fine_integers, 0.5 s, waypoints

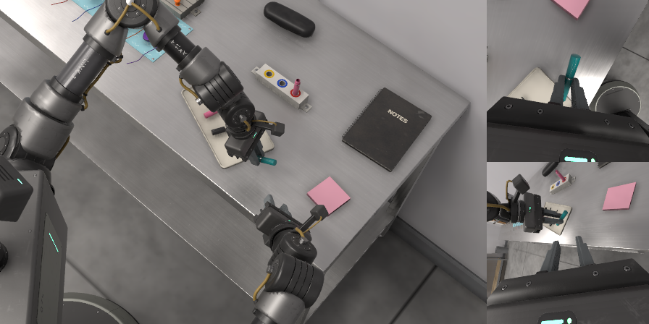R 587 161 1022, -2 81 -58, 79 -35 -51, 30. L 566 334 931, 30 -7 -95, -54 -84 -11, 14. Camera 408 -462 2326, 8 49 -87, 100 -7 5
58714,16134,102186,-20051,-9907,-4848,3032,56624,33448,93126,-29507,8930,-4913,1378

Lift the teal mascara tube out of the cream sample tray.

58620,19788,99509,-21913,335,334,3032,57679,28783,94527,-24736,16350,-8652,23
